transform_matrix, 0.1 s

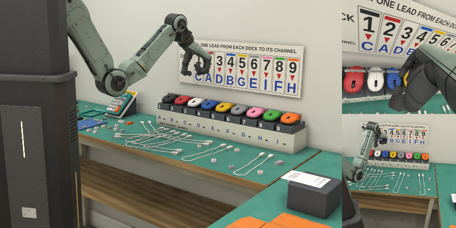R 536 -388 253, 17 15 -97, 56 -83 -3, 14, tips 22 31 129, 23 77 131, 7 52 90, -13 49 80. Base. Camera -1298 -672 552, 95 20 -24, 21 -98 0
matrix: 0.810 0.562 0.170 0.536 0.542 -0.827 0.152 -0.388 0.226 -0.031 -0.974 0.253; gripper: 0.014; thumb: 0.022 0.031 0.129; index: 0.023 0.077 0.131; middle: 0.007 0.052 0.090; ring: -0.013 0.049 0.080
base: 0.000 0.000 0.000

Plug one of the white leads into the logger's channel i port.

matrix: 0.882 0.418 0.217 0.515 0.398 -0.908 0.132 -0.426 0.252 -0.030 -0.967 0.234; gripper: 0.007; thumb: 0.022 0.038 0.129; index: 0.023 0.073 0.131; ring: -0.013 0.049 0.081
